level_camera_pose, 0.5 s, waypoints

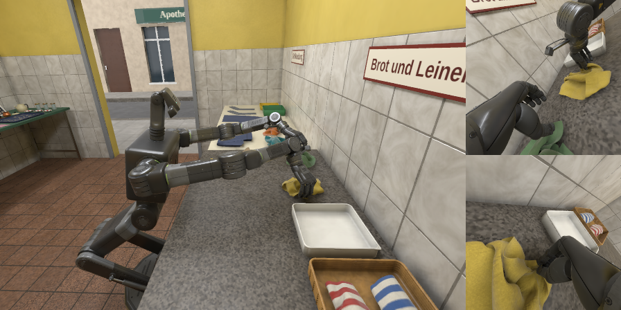R 306 580 853, 0 100 0, 53 0 -85, 0, tips 15 39 125, 22 50 126, 5 49 126, -12 47 122, -28 49 109. L 329 494 1136, 25 91 -35, -53 42 73, 50, tips 15 -14 125, 21 -80 126, 4 -79 126, -13 -80 121, -28 -82 109. Base. Camera 604, -1 41 91, 100 3 0
R576645463500600500553500415000t500500500i500500500m500500500r500500500l500500500 L582623534525591465447542573050t500500500i500500500m500500500r500500500l500500500 B500500500

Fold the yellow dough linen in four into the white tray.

R576638464500600500553500415000t505536481i497478489m500490495r500501500 L582623534525591465447542574050
